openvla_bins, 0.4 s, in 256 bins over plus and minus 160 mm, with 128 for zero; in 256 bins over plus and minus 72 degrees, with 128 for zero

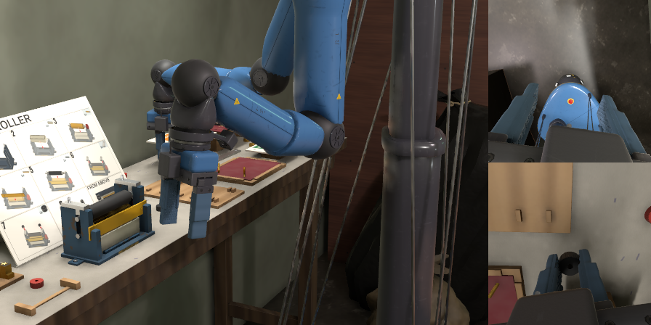R -210 -21 2118, 0 96 28, -96 -8 26, 23. L -98 97 1234, -11 98 18, -61 -21 76, 72. Camera 624, 0 -96 -27

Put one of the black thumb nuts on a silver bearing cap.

111 99 50 128 81 114 0 128 128 128 128 128 128 196
